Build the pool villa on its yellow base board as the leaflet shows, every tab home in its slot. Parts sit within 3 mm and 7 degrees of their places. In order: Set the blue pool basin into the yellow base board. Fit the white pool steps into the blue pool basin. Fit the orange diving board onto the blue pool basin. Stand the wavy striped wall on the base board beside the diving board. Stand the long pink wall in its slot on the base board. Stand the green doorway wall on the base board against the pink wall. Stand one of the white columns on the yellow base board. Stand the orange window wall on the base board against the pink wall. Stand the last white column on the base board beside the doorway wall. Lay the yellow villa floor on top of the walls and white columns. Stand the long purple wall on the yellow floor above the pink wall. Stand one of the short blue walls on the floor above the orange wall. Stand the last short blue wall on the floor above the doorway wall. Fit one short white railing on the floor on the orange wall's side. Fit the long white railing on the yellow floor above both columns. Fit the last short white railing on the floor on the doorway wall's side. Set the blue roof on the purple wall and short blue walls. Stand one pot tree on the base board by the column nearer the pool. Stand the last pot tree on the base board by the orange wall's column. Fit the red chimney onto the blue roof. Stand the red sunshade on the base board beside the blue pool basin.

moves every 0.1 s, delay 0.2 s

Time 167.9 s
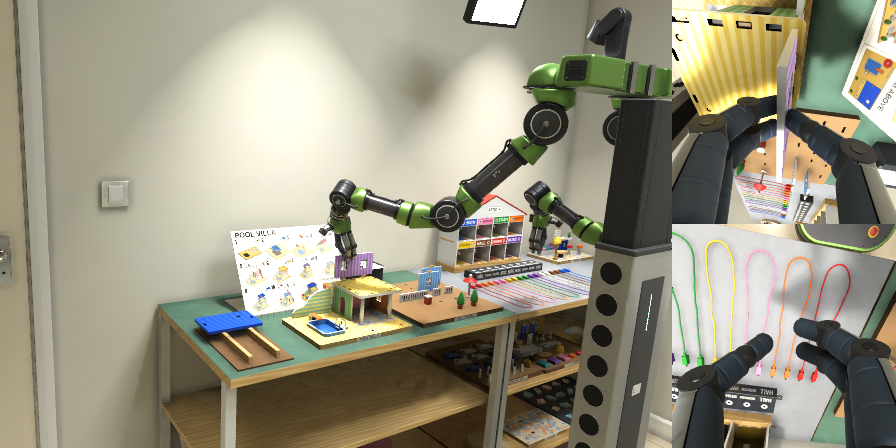C511 R704616786500600500433500426018t500482645i512517647m488517647e744590711 L514616720528596502450512586000t500508645i512490646m488491646e589567675

L501505500
L501506500
L502506499
L502507499
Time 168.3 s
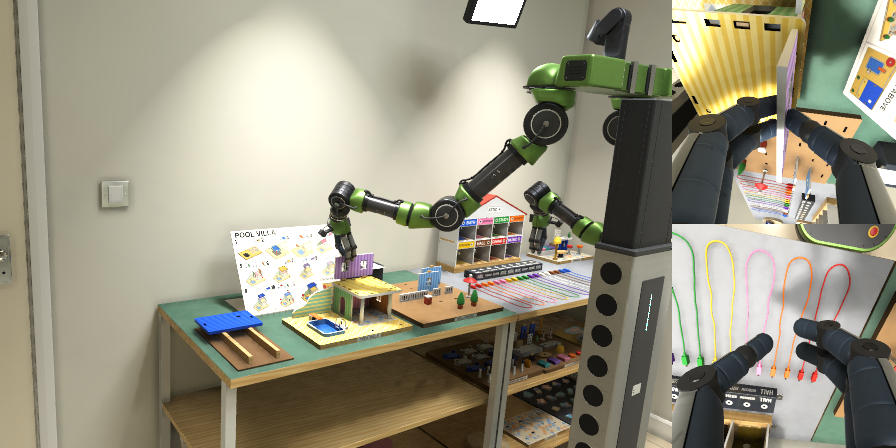C511 R704616786500600500433500426018t500482645i512517647m488517647e744590711 L514617720529596503451512587000t500508645i512490646m488491646e589567675

L502507499
L502506499
L502504499
hold
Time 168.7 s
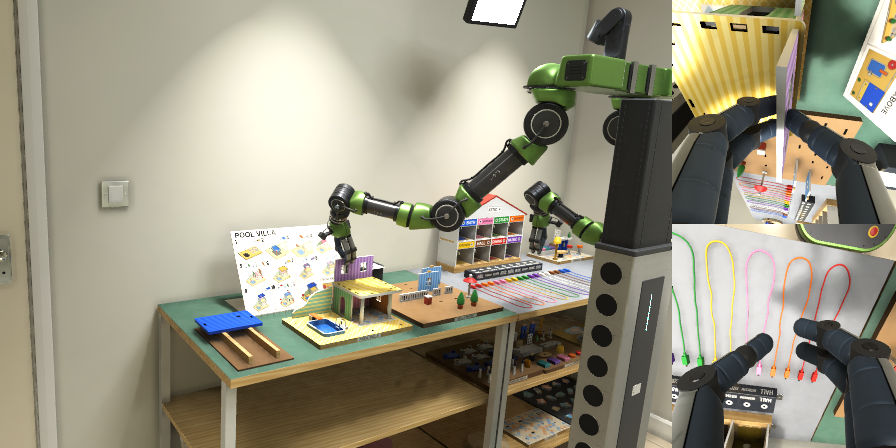C511 R704616786500600500433500426018t500482645i512517647m488517647e744590711 L514619720529596503451512586000t500508645i512490646m488491646e589567675

hold
R485502502501494502500 L502500500
R468504504502488505500 L501499500t500484492i500515493m500516492
R451507506502481507500 L501498500t500494498i500505498m500506498
R442508507502478508500 Lt500501500i500499500m500499500
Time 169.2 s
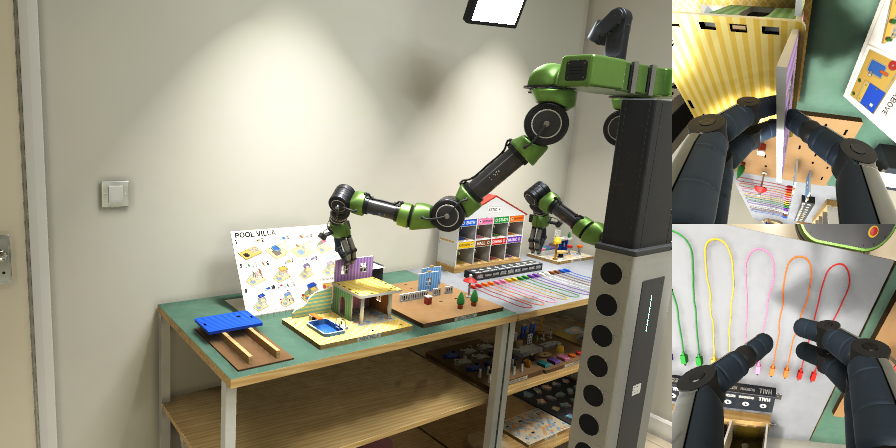C511 R703616787500600500434500425018t500482645i512517647m488517647e744590711 L514619720529596503451512587000t500508645i512490646m488491646e589567675

R438509507502476509500 Lt500502500i500498500m500498500
R437509507502475510500 L502499500t500503500i500497500m500497500
R437509507502475510500 Lt500504500i500496500m500496500
R437509508501475510500 Lt500507500i500494500m500494500
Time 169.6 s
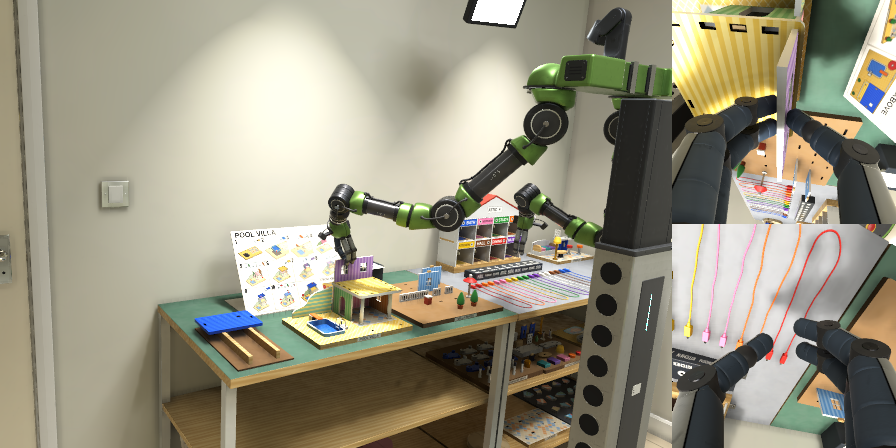C511 R685619790492600501453497412018t500482645i512517647m488517647e741590715 L514619720529596503451512587004t500510645i512488646m488489647e589567675

R437510508500475510500 Li500497500
R436510509499475510500 L501496500
R436510509499475510500 L501486500i500499501m500499500
R436509509498475510500 L502474499
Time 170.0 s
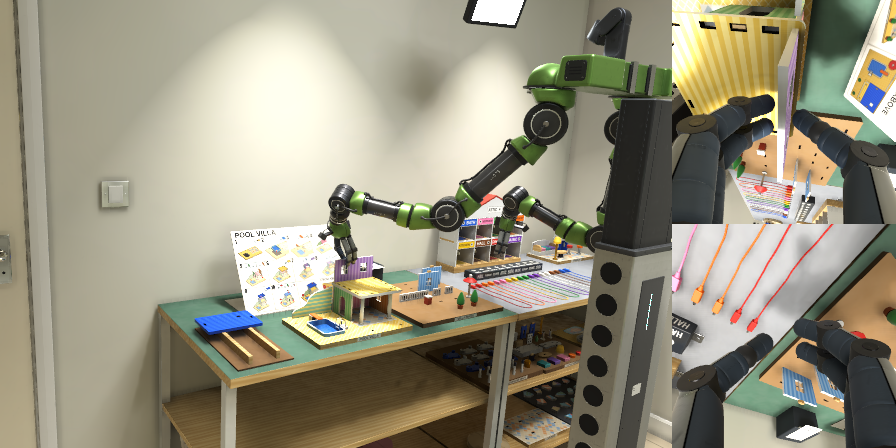C511 R666622793482598499478495403018t500482645i512517647m488517647e735590721 L514619720529596503451512587016t500517645i512484646m488484647e589567675

R437509509498475510500 L505463493499503502500
R437509509497475510500 L509459485498505504500
R437509509497475510500 L516466471497510508500
R437509509496475510500 L523476459496513511500
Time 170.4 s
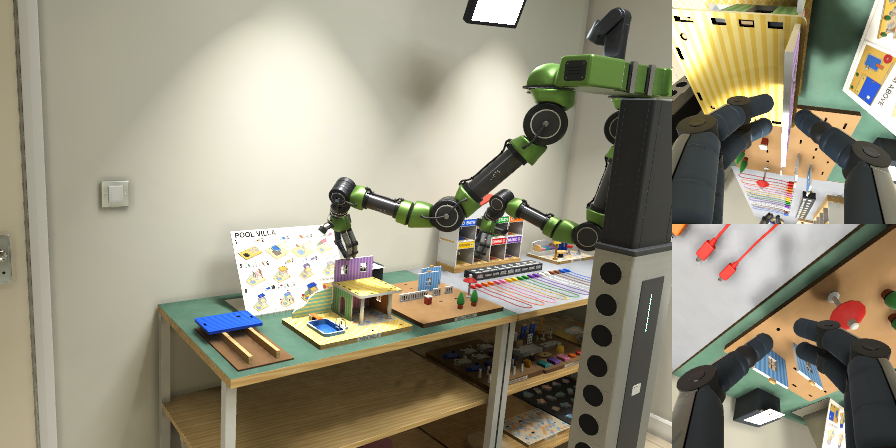C511 R646625796474596492505492400018t500482645i512517647m488517647e727589728 L515612719528596502452512587017t500518645i512483647m488483647e589567675

R437509509496475509500 L529490449495516513500
R437510510496475509500 L532499443495517515500
R438512510495475508500 L533506441495518516500
R441516510495476508500 L533510441496519516500
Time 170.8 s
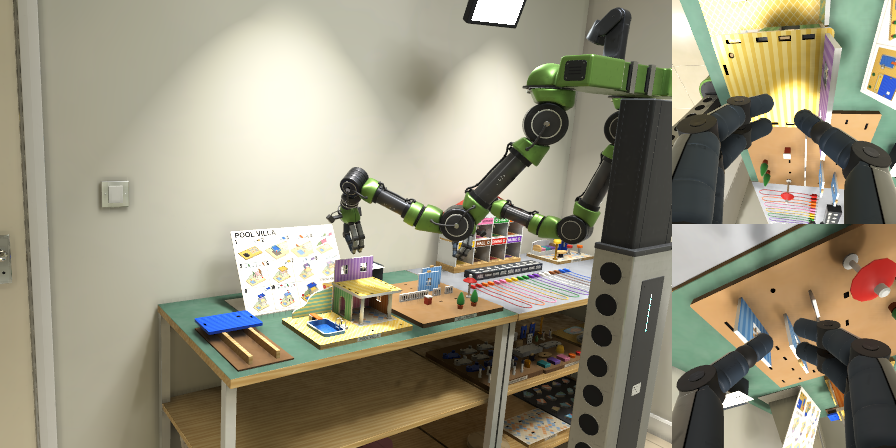C511 R626628800469593480531490406018t500482645i512517647m488517647e716585737 L520605707517598496463510592018t500518645i512483647m488483647e595573671

R452522508495481507500 L532511441497519516500
R465527506497486505500 L532512441498519516500
R480522503498492503500 L532511441499518517500
R491513502 L533511441499518517500
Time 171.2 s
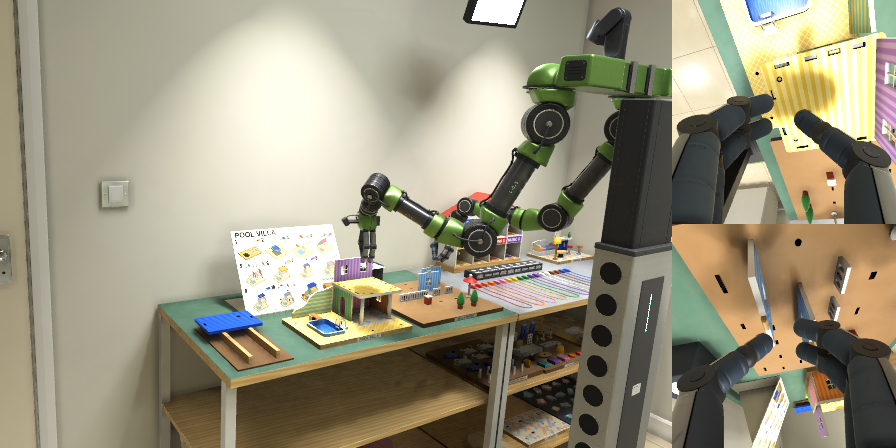C511 R609633803469589468554489416018t500482645i512517647m488517647e703577748 L528609688498600491480508598018t500518645i512483647m488483647e610582663

L533511441500518517500
L532511441500518516500
L530511445501518515500
L527510450502516514500
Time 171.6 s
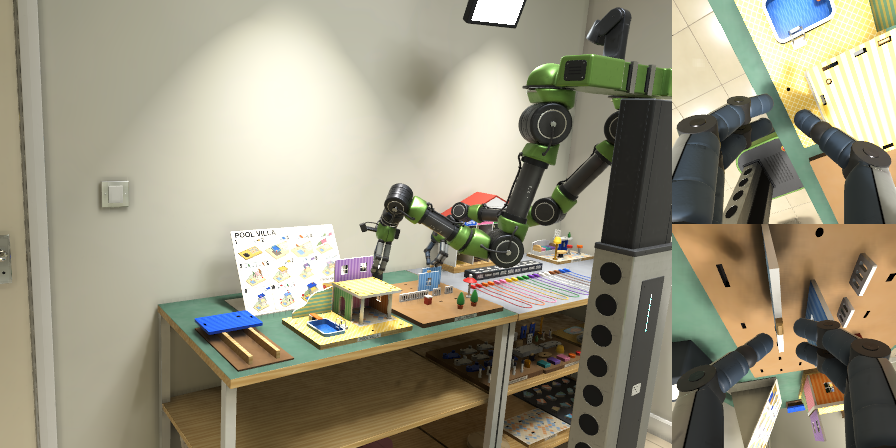C511 R605638803469589465558489419018t500482645i512517647m488517647e698573753 L536612670479598494498505600018t500518645i512483647m488483647e627588656

R501500500 L519507465502512510500
hold
L505501492500503503500
hold
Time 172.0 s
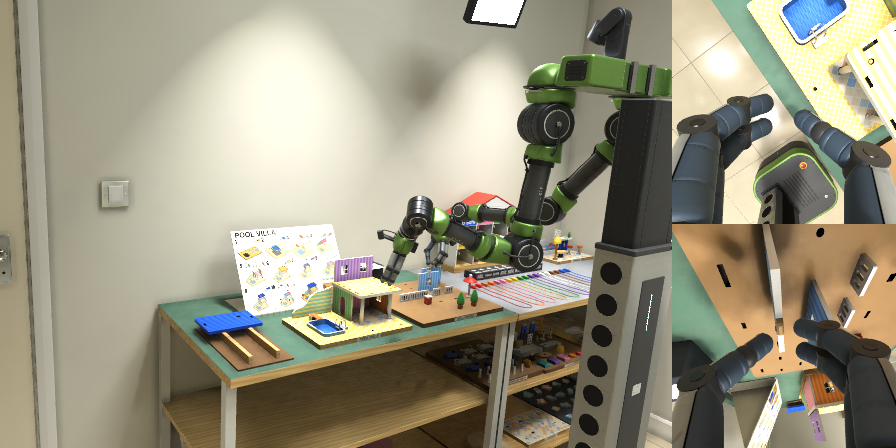C511 R605638804469588466558489419018t500482645i512517647m488517647e697572753 L543615656465594501513503599018t500518645i512483647m488483647e640590654

hold
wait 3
R502499500 L502499499
hold
hold
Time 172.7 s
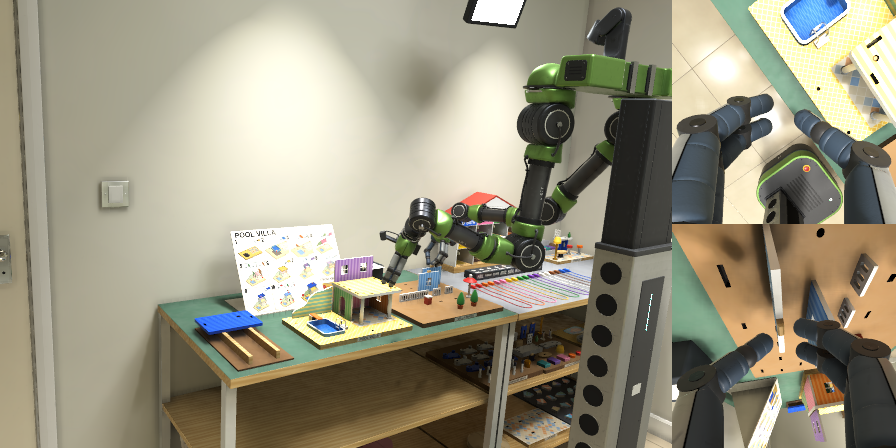C511 R605638804469589466558489419018t500482645i512517647m488517647e697572753 L543615654464593502514504599018t500518645i512483647m488483647e641590654

R503506501
R503514502500499501500
R503519502
R502520502t500504500i500496500m500496500
R502516501t500505500i500495500m500495500
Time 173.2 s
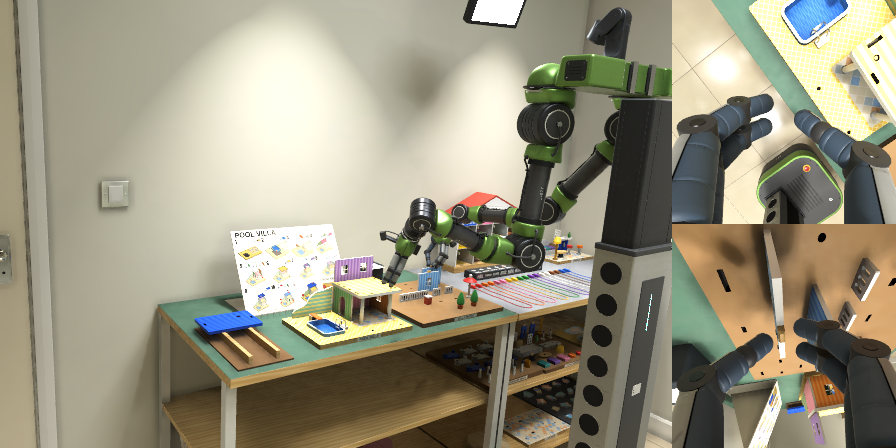C511 R605640804469588465558489420018t500482645i512517647m488517647e697572753 L543615654464593502514504599018t500518645i512483647m488483647e641590654

R501510500t500505500i500495500m500495500
Rt500505500i500495500m500495500
R501499500t500505500i500495500m500495500
R501496500t500505500i500495500m500495500
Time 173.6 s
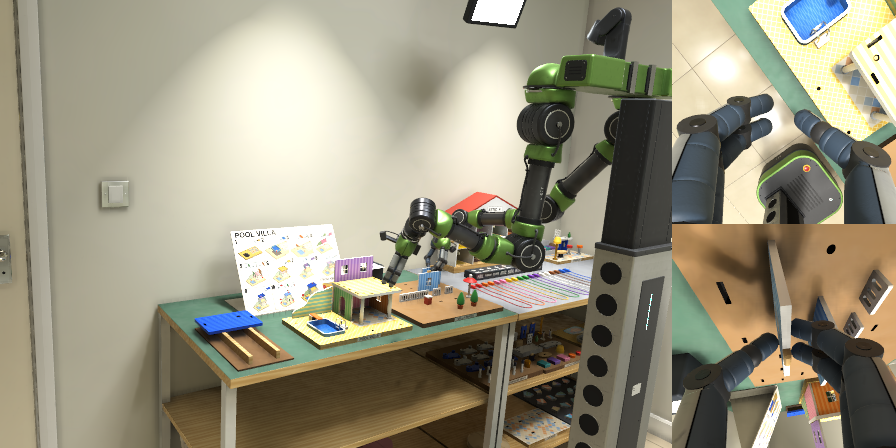C511 R605645804468588465559489420009t500487645i512512647m488513647e696571754 L543616654464593502514504599018t500518645i512483647m488483647e641590654

R501493500t500501500i500499500m500495500
R502491500t500505497i500496498m500496498
R502489499t500515492i500488494m500490494
R502488499t500523487i500482491m500484491
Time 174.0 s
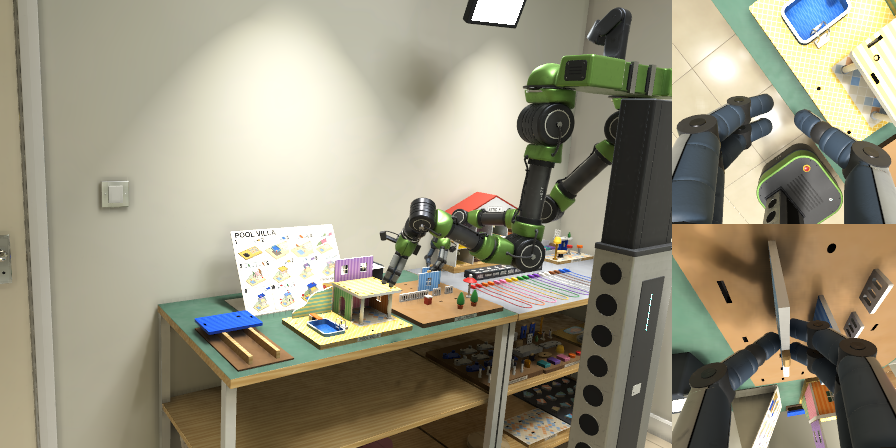C511 R605645804468588465559490420003t500489646i512510647m488509647e696571754 L543615654464593502514504599018t500518645i512483647m488483647e641590654

R502487499t500524486i500481490m500482490
Rt500523487m500482491
Rt500522488
R501497500
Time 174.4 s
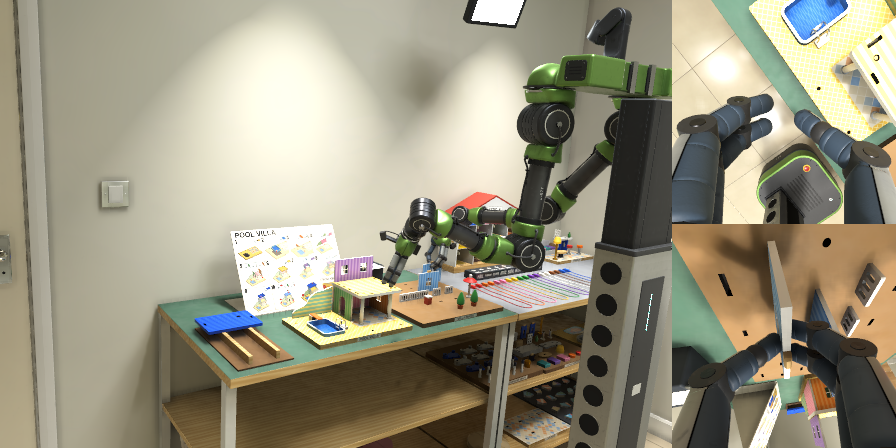C511 R605641804468588465559490420000t500492644i512508646m488508646e697572754 L543615654464593502514504599018t500518645i512483647m488483647e641590654

hold
hold
hold
R501483497499502500500 L501499499496506499500
R501468494499505500500 L501499500491512498500
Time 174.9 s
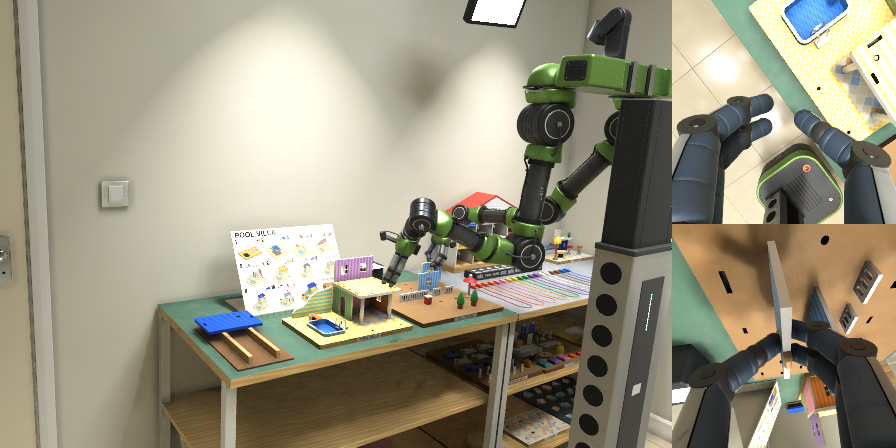C511 R605640804468588465559490420000t500491644i512508646m488508646e697572753 L543615654464593502514504599018t500518645i512483647m488483647e641590654

R500456488499512500500 L501499500486517501500
R499454481498518500500 L502500501484518504500
R498458472498523501500 L503500501483518508500
R498463465497526501500 L503500501483518509500
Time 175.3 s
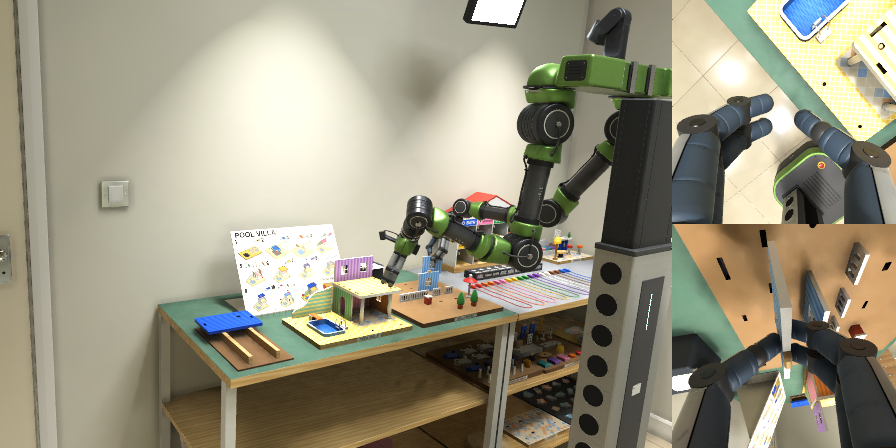C511 R605632803466588467553489416000t500491644i512508646m488508646e699574751 L543616654464593497525513596018t500518645i512483647m488483647e639590654

R497470459498527502500 L503499501482518509500
R496476455498527502500 L503499501482518509500
R495482452498527502500 L502500500482518508500
R494485450497526502500 L502500500482518508500
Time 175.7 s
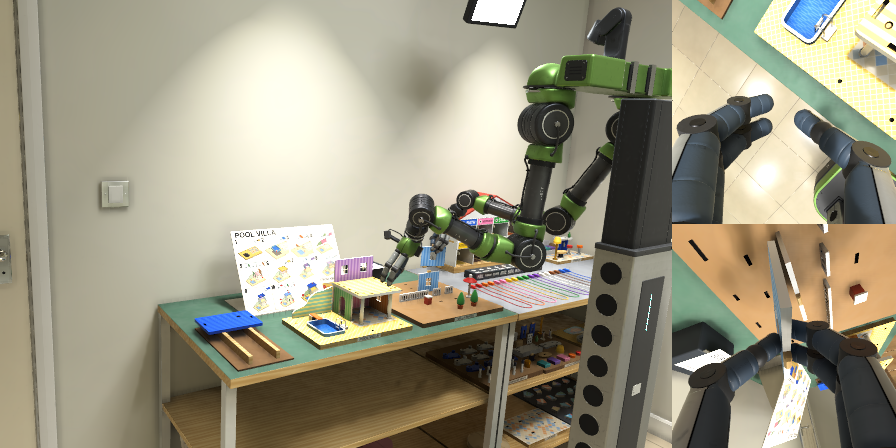C511 R603621792458587475530487405000t500491644i512508646m488508646e703579742 L543616654454588489541532586018t500518645i512483647m488483647e642590655

R494486449497526502500 L502500500483519507500
R494487449498526502500 L502499501483519506500
R495487449498527502500 L503500501483520505500
R495487449498527502500 L503500500483520504500
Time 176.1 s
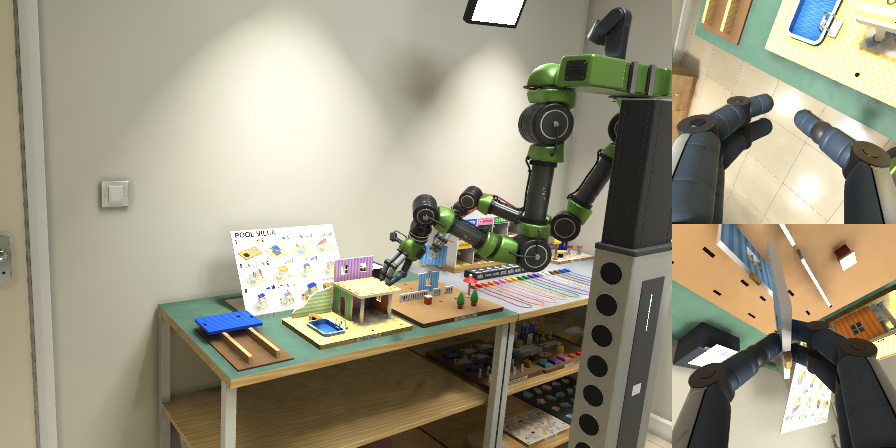C511 R600617778451586485503485401000t500491644i512508646m488508646e706582733 L543616654443581483552551569018t500518645i512483647m488483647e647590656

R495487449498527503500 L502500500483520503500
R494488449499527503500 L502500500483521502500
R494488449499526503500 L502500500484521502500
R494487449499526503500 L502499500485522501500
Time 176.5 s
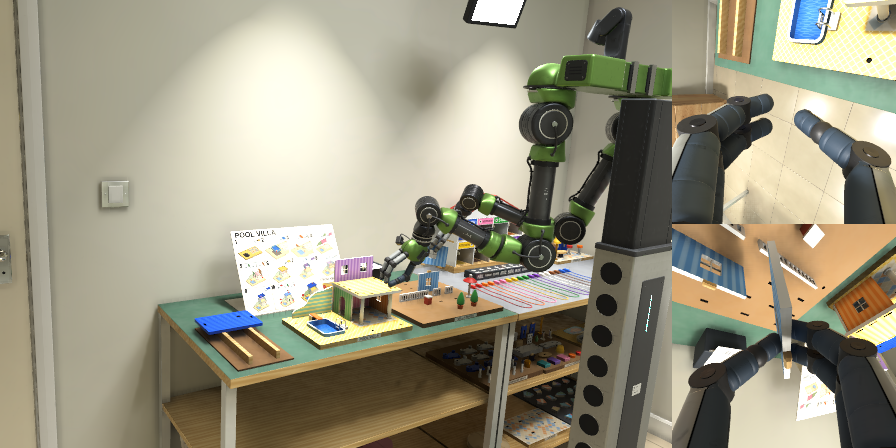C511 R598613762447584499476483404000t500491644i512508646m488508646e705583726 L543616654436575482561564547018t500518645i512483647m488483647e650590656

R494487449499526503500 L502499499485522499500
R494487448499527503500 L502499499486523498500
R494488449500526502500 L502499499487523497500
R494488452500525502500 L501499499489523497500
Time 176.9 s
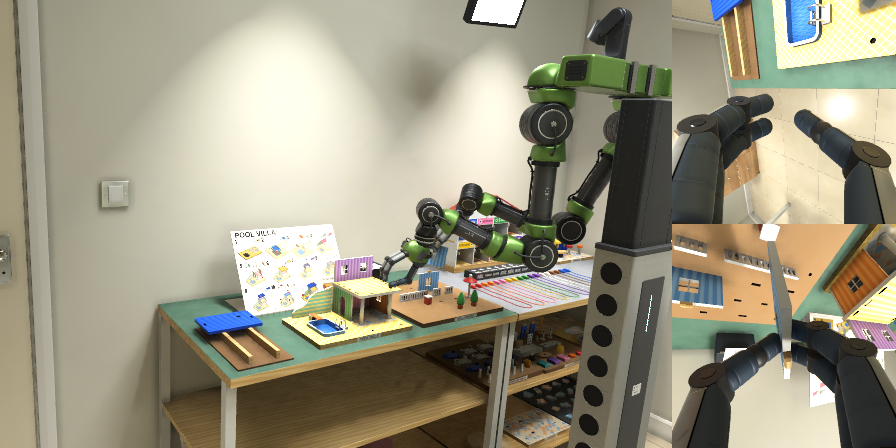C511 R595610747446583513451481415000t500491644i512508646m488508646e701582720 L543616654431571486568570521018t500518645i512483647m488483647e652590656

R497491465500518501500 L501499499490523501500
L502500499492522504500
R501497492 L503500499494517505500
hold
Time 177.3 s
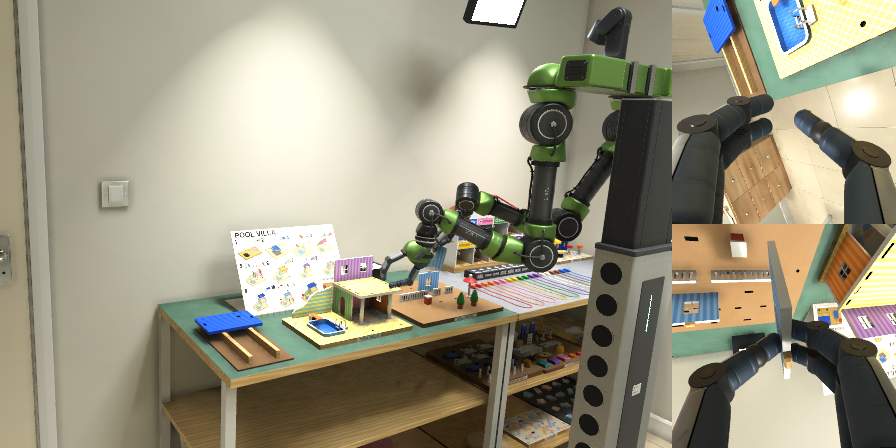C511 R592607734449582526432480429000t500491644i512508646m488508646e693578714 L543616654430571494571570495018t500518645i512483647m488483647e652590656

hold
hold
hold
hold
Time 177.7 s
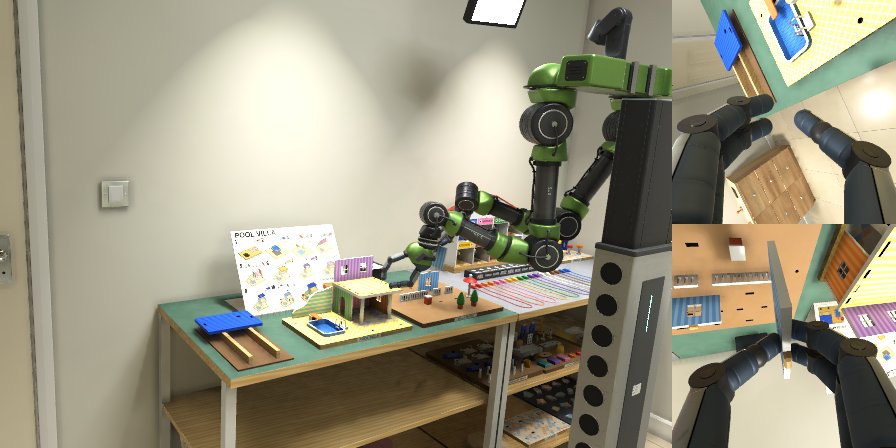C511 R592606733450582527431480431000t500491644i512508646m488508646e692577713 L544616654427568500567572484018t500518645i512483647m488483647e655590656

B500501500
B500507500
B500517500
B500530500
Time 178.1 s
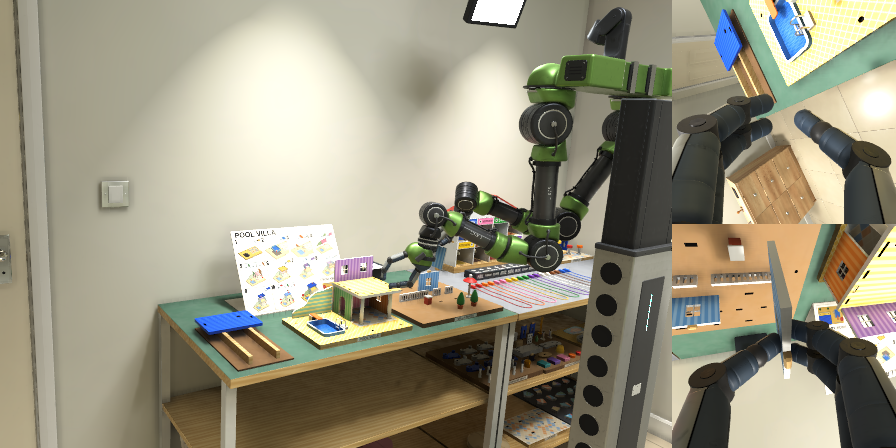C511 R592606733450582527431480431000t500491644i512508646m488508646e692577713 L543616654427568500567572484018t500518645i512483647m488483647e656590656

B499542500
B499551500
B499555500
B499556500
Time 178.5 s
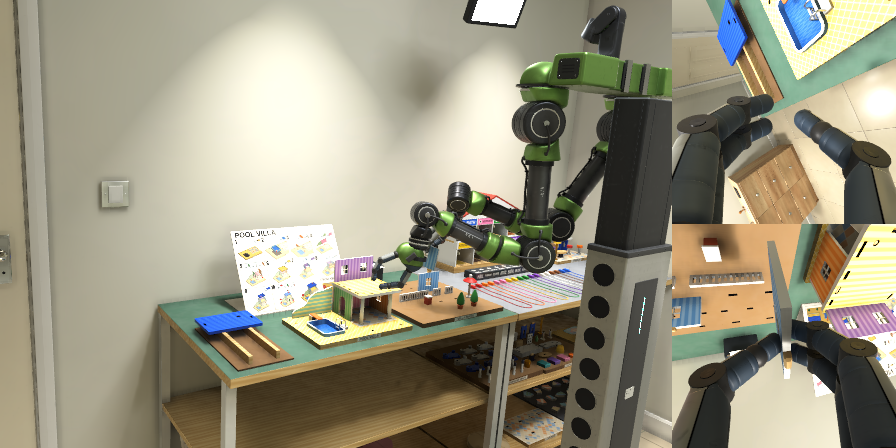C511 R582606726449582527431480431000t500491644i512508646m488508646e683577707 L533616647426568500567573484018t500518645i512483647m488483647e647590650

B499554500
Rt500521489i500480490 B500548500
R504499501500500501500 B500539500
R504499501 B500528500
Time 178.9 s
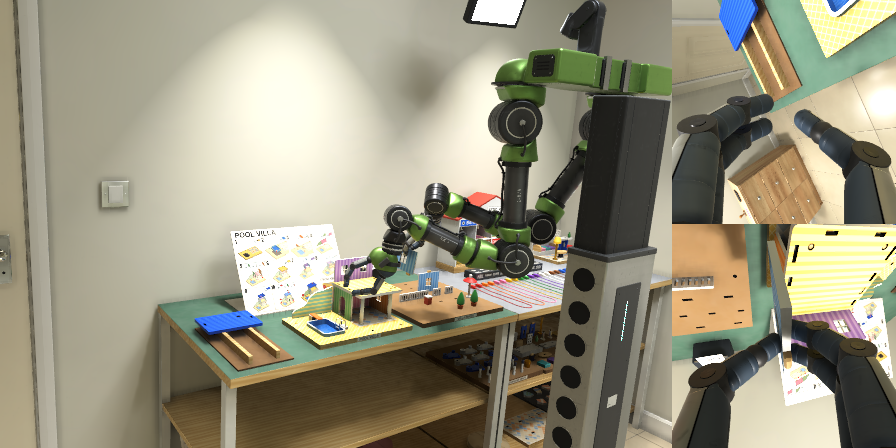C511 R562607712450582527431480431000t500491644i512508646m488508646e664577694 L513616633427568500567572484018t500518645i512483647m488483647e628590637

B499516500
R504498501
hold
hold
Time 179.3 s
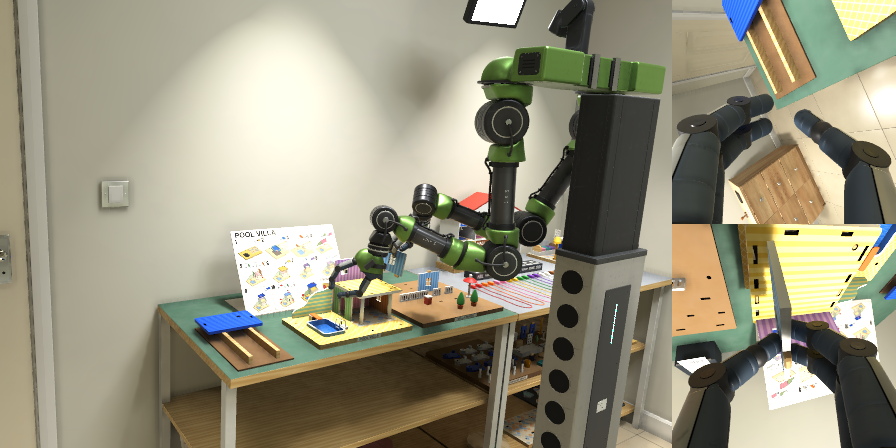C511 R553607706449582527431480431000t500491644i512508646m488508646e654578687 L505617628427568500567572484018t500518645i512483647m488483647e618590629

hold
hold
hold
hold
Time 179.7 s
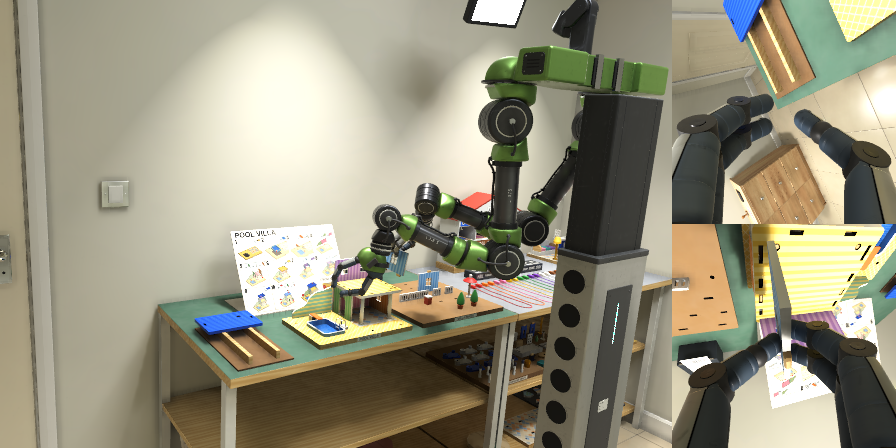C511 R555606707449582527431480431000t500491644i512508646m488508646e654578687 L506616628427568500567572484018t500518645i512483647m488483647e618590629

hold
hold
hold
hold
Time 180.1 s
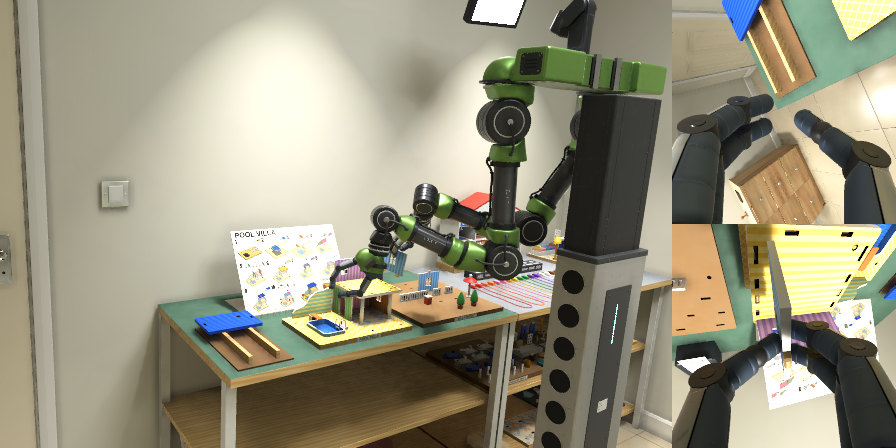C511 R554606707449582527431480430000t500491644i512508646m488508646e654577686 L505616628427568500567572484018t500518645i512483647m488483647e617590629

hold
hold
R494504509500503497500
R488509519499506494500
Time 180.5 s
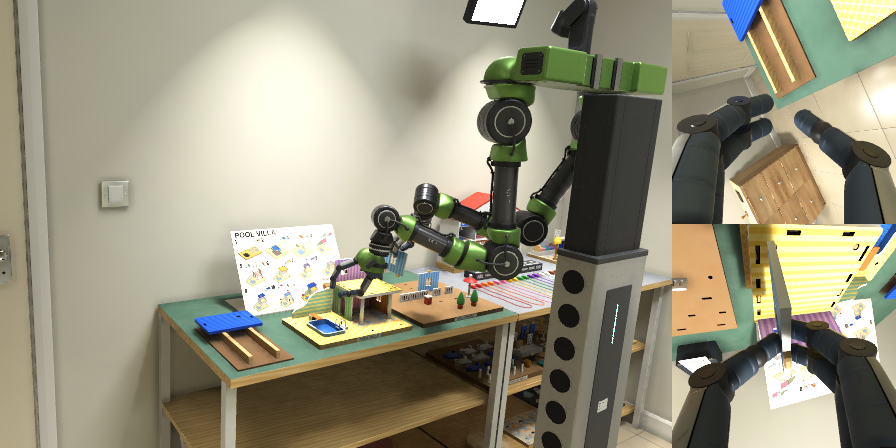C511 R554606707449582527431480431000t500491644i512508646m488508646e654577687 L505616628427568500567572484018t500518645i512483647m488483647e617590629

R480515530499509491500
R476519534498510490500
R478521531499509491500
R484521524499507493500
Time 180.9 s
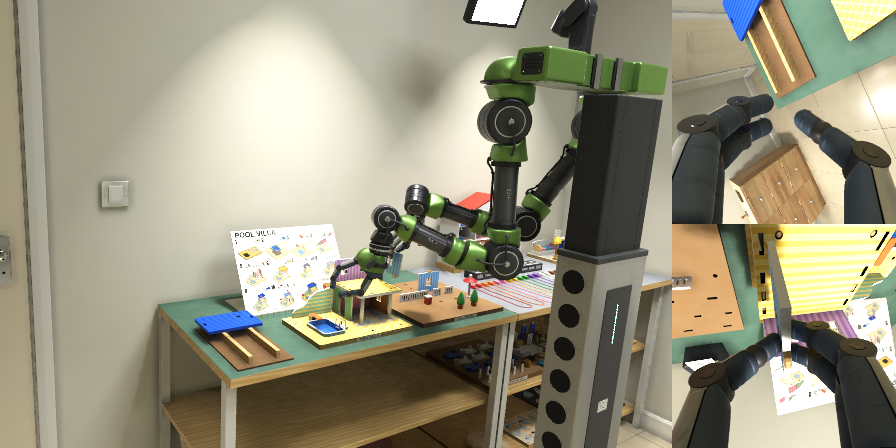C511 R550610713456585529426484435000t500491644i512508646m488508646e649574688 L506616628427568500567572484018t500518645i512483647m488483647e617590629

R492515514
hold
hold
hold
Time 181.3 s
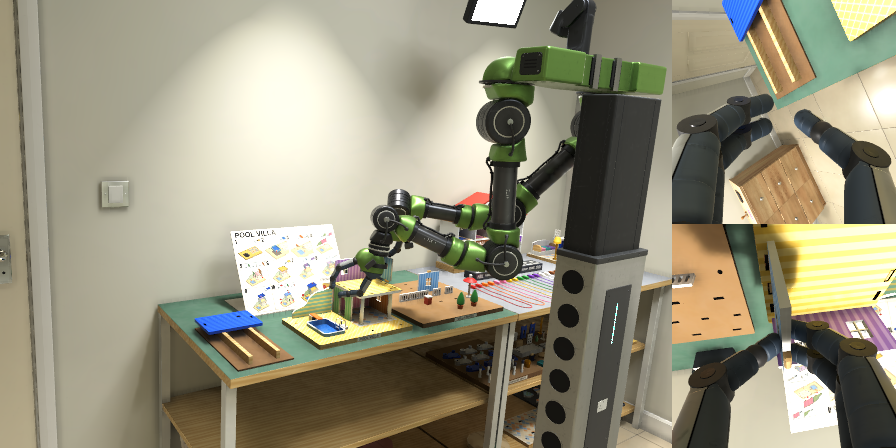C511 R545616720465588531420489441000t500491644i512508646m488508646e638566691 L505616628427568500567572484018t500518645i512483647m488483647e617590629

hold
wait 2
R501499500
R501500501
R501501502
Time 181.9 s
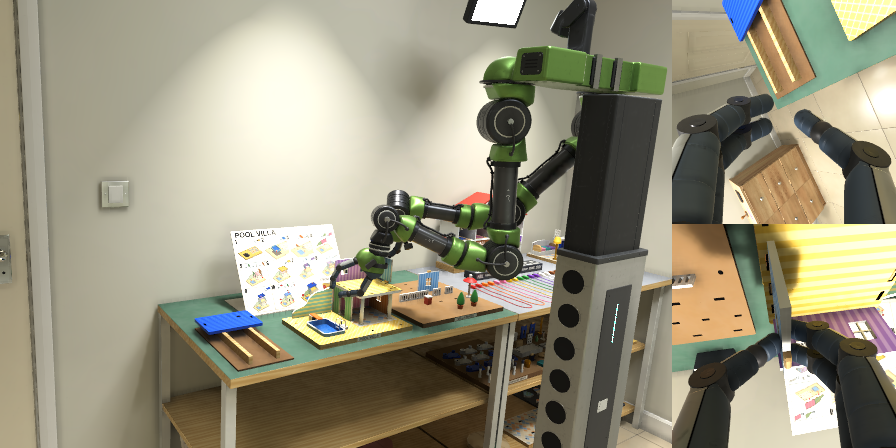C511 R545616720465588531420489441000t500491644i512508646m488508646e637565691 L505616628427568500567572484018t500518645i512483647m488483647e617590629

R500502504499501500500
R500502504
R500502503
hold
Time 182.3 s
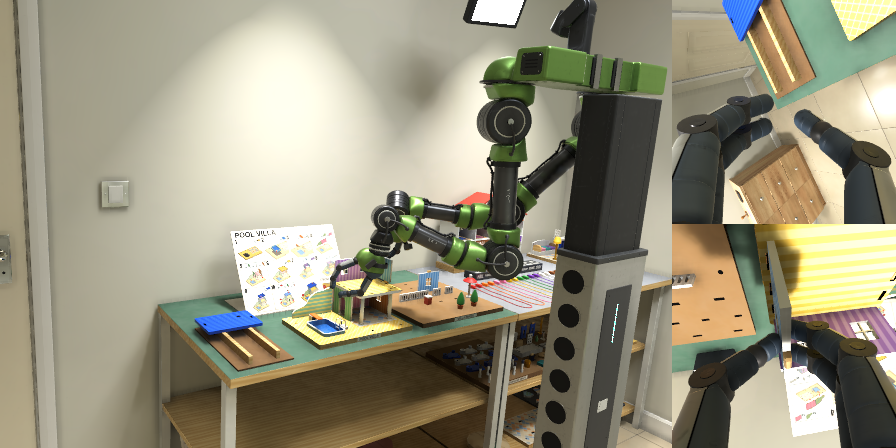C511 R545617721465589531420489441000t500491644i512508646m488508646e637565692 L505616628427568500567572484018t500518645i512483647m488483647e618590629

R501502501
R502504500
R502506500
R502507499
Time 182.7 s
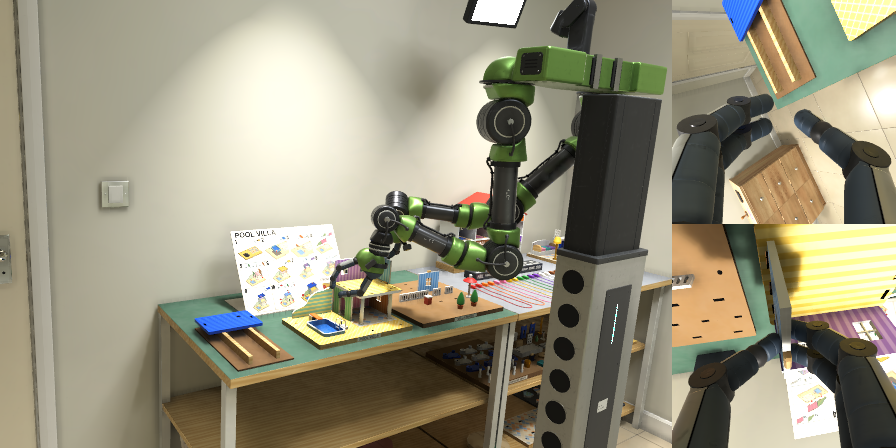C511 R545618722465589530420488442000t500491644i512508646m488508646e637565692 L505616628427568500567572484018t500518645i512483647m488483647e618590629

R501509499
R501499500500500500500
R502499500
hold
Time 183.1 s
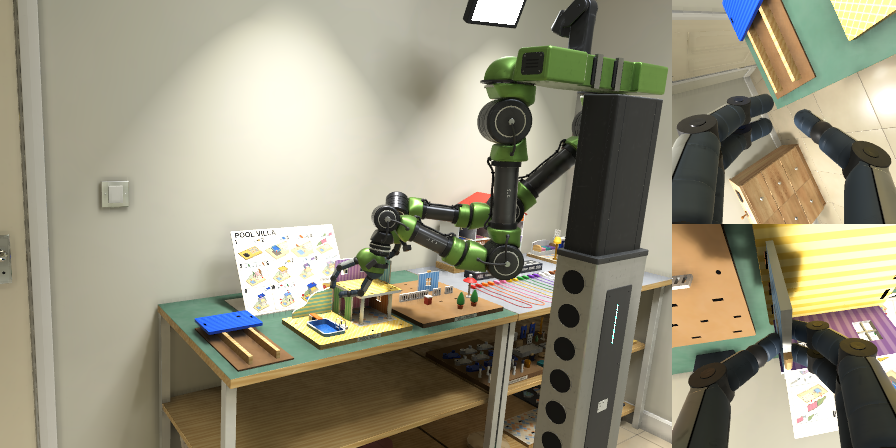C511 R544618722464588531420488442000t500492644i512508646m488508646e636564692 L506616628427568500567572484018t500518645i512483647m488483647e618590629

hold
hold
hold
R504499500
R505498501
